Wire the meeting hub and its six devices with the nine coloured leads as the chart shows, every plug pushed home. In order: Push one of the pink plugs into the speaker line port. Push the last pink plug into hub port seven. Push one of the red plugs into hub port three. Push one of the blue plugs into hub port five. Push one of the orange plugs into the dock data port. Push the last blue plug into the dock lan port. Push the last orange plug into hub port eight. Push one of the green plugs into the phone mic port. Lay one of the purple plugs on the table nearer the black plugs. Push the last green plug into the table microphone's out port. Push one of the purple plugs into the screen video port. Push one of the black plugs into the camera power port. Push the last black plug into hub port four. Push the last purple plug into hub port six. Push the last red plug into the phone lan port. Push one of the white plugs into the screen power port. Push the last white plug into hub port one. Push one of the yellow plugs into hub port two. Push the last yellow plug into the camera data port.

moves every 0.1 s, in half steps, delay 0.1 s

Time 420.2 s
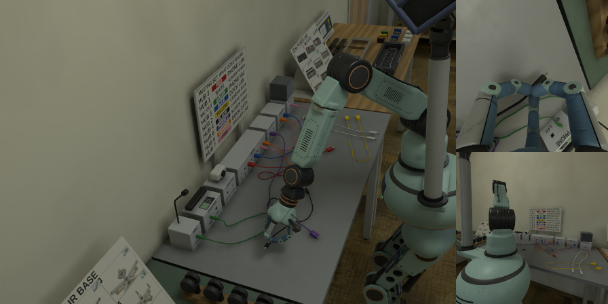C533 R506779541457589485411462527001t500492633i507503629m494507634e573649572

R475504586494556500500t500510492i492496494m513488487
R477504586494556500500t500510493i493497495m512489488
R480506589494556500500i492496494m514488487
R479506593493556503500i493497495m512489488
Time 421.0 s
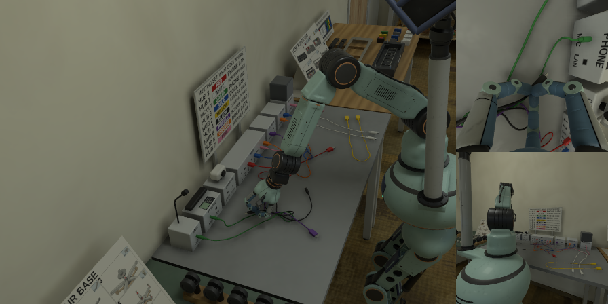C533 R496781582455588513463468587000t500492633i507503630m494507634e568652586

R482506601496546506500t500509493i494497495m512489489
R485504591498540505500t500509494i494497496m511490490
R486504578500532504500
R486504565500524504500
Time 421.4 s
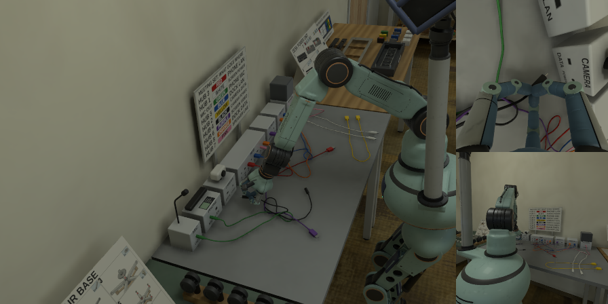C533 R493782603458587525494470595000t500492633i507503630m494507634e566655594

R487506552500516504500
R489504538501510504500
R491502522
R493500509
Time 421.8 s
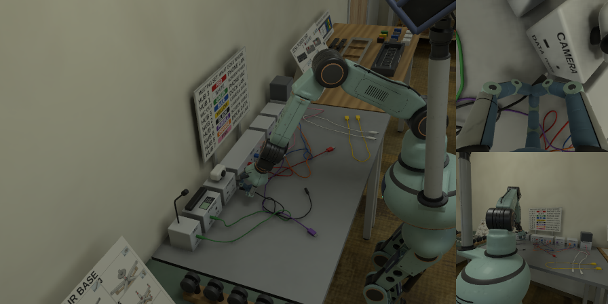C533 R490783614459586529506470595000t500492633i507503630m494507635e565657598

R497500503
R500500500500502500500
R500500500
hold
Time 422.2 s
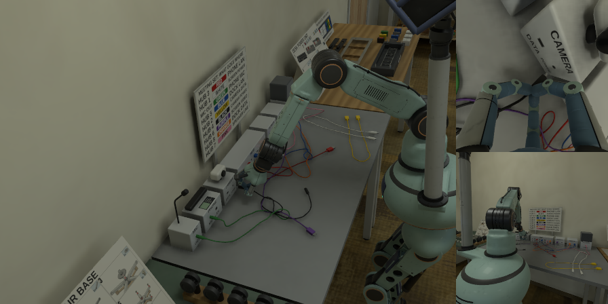C533 R490783614459586530506470595000t500492633i507503630m494507635e564657598

hold
hold
R496500501501498504500
R493498503502498506500
R490498502502498506500
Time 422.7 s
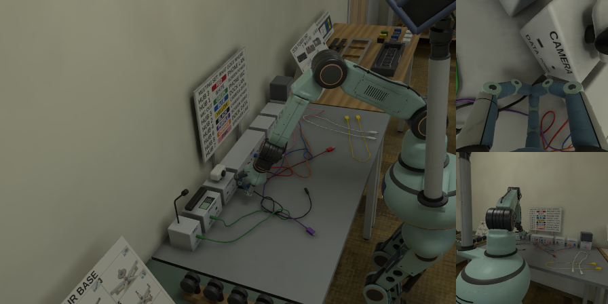C533 R489783615457585530506470595000t500492633i507503630m494507635e564658598

R488498502502498506500
R491500504
R493500505
R491500505
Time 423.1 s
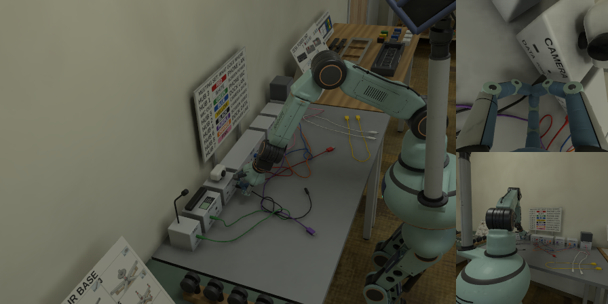C533 R487783615455584530506469595000t500492633i507503630m494507635e564658598

R489500504
R493500503
Rm512489489
Rt500510493i493496495m513488488
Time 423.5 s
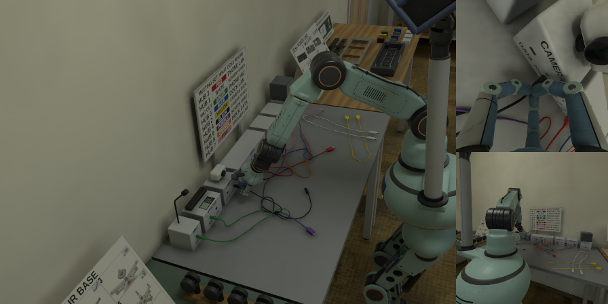C533 R486783616455584530506469595000t500492634i507503630m494507635e563659598

Rt500511491i491495493m515488486
R496500501
R493500503
R491498504
R489498504
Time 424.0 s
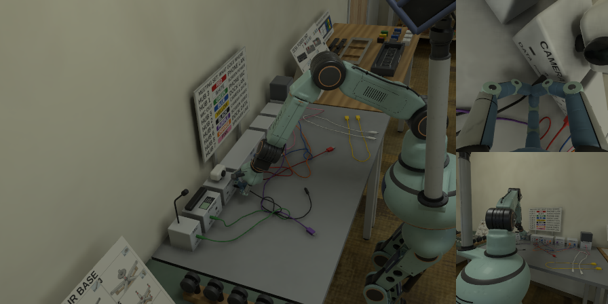C533 R485783616455584530506469595000t500492633i506503630m494507635e563659599

R485500506
R486500507
R484500508
R485500506
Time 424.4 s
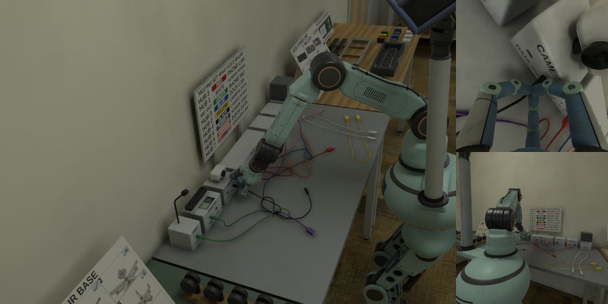C533 R484783617455584530506469595000t500492633i506503630m494507634e563660599

R481500507
R498502501
hold
hold
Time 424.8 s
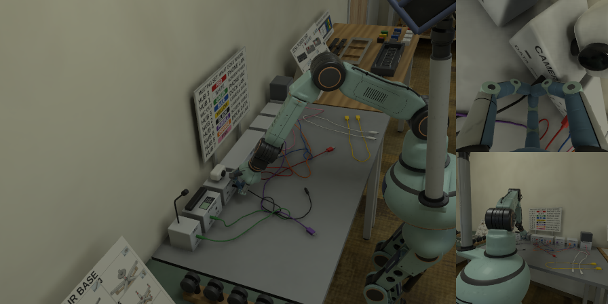C533 R484782617455584530506469595000t500491633i506503630m494507634e563660599

Rt500513492
hold
hold
R500500500
R502500499t500512491
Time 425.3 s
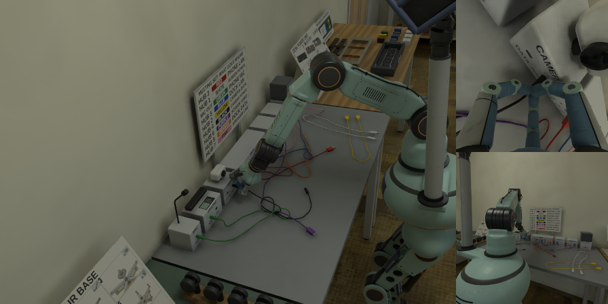C533 R484782617455584530506469595000t500492634i506503630m494507635e563660599

Rm516487485
Rt500509494i494497496m512489490
hold
Rm512489489
Rm512490489
Rt500505495i497499498m507492492
Rt500498497i503502500m499497495
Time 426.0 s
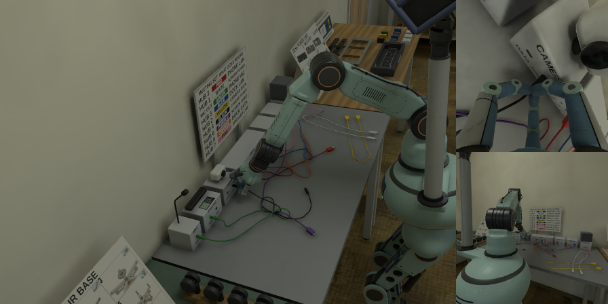C533 R484782617455584530506469595000t500492634i507503630m494507635e563660599

Rt500493499i507505502m493501497
Rt500492499m492501498
Ri506504503m492502500
Ri505503503m496501501
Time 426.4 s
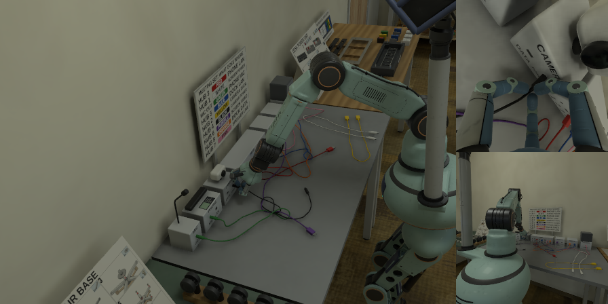C533 R484782617455584530506469595015t500484632i513507632m487508632e563660599

Rt500500501i502501501m499500500
R500498500t500496500i506504501m497502500
R504492499t500496500i507504501
R511486494i508504501
R522478490499498498500
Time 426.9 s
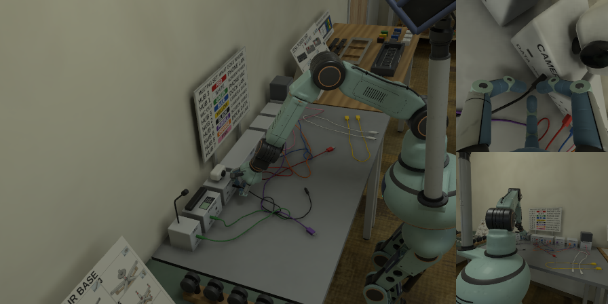C533 R485781616454584530506469595023t500480632i516510632m483509632e564658598

R536472487i502501500
R554472484497506497500i498499500
R572476482496514495500
R591484481494524496500
